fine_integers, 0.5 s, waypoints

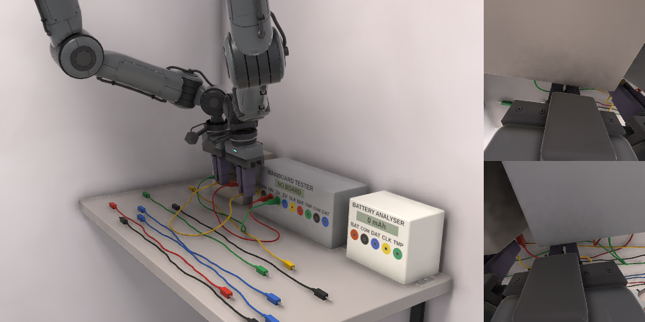R 448 34 66, 11 -1 -99, -29 -96 -2, 10. L 483 142 66, 9 -4 -99, -29 -96 2, 10. Base. Camera -577 -779 476, 75 61 -25, 63 -78 1
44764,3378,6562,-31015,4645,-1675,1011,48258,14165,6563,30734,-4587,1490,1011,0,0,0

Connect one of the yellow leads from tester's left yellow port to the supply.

47095,2567,7228,-30868,5061,-1783,0,50806,13146,7674,30599,-4498,1839,10,-81,28,14
